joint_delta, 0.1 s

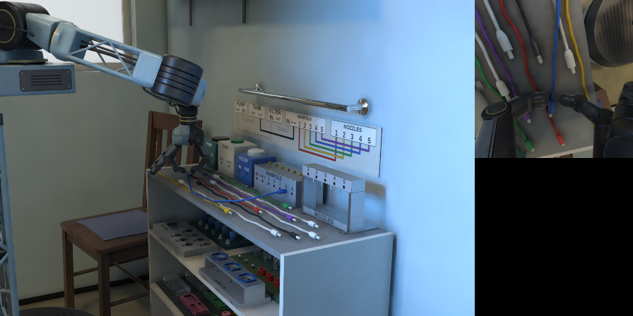R joints 55 105 73 115 70 -82 89, 599 26 25, -2 0 -100, -91 42 2, 15, tips 0 -20 158, 30 124 158, 0 18 160, -30 124 157. Torso joints 645. Camera -277 -1701 491, 52 83 -21, 85 -53 0

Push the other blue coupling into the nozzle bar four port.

R484490480489500528510501t500500500i500501499m500500500r500500500
